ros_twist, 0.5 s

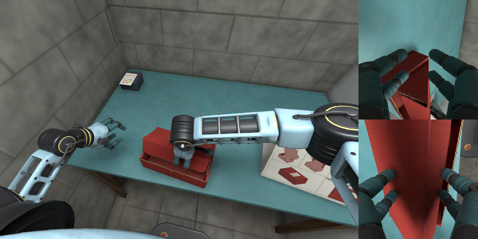R 394 53 958, 21 -3 -98, -97 11 -21, 63, tips 18 -40 131, 19 39 131, -19 39 131, -19 -40 131. L 409 334 986, 68 -20 -71, 68 -20 71, 29, tips 19 23 131, 19 -23 131, -19 -23 131, -19 23 131. Base. Head 13 52. Camera 125 19 1513, 60 14 -79, 22 -97 0

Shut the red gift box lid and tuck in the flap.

right_twist: {linear: {x: -0.020, y: 0.002, z: -0.051}, angular: {x: -0.05, y: -0.38, z: 0.00}}
right_gripper: {position: 0.062}
right_thumb: {thumb_x: 0.002, thumb_y: 0.000, thumb_z: 0.001}
right_index: {index_x: 0.000, index_y: 0.000, index_z: 0.000}
right_middle: {middle_x: 0.000, middle_y: 0.001, middle_z: -0.002}
right_ring: {ring_x: 0.000, ring_y: 0.000, ring_z: 0.002}
left_twist: {linear: {x: 0.000, y: 0.000, z: 0.000}, angular: {x: 0.00, y: 0.00, z: 0.00}}
left_gripper: {position: 0.029}
left_thumb: {thumb_x: 0.000, thumb_y: 0.000, thumb_z: 0.000}
left_index: {index_x: 0.000, index_y: 0.000, index_z: 0.000}
left_middle: {middle_x: 0.000, middle_y: 0.000, middle_z: 0.000}
left_ring: {ring_x: 0.000, ring_y: 0.000, ring_z: 0.000}
cmd_vel: {linear: {x: 0.000, y: 0.000}, angular: {z: 0.000}}
head: {pan: 0.00, tilt: 0.00}
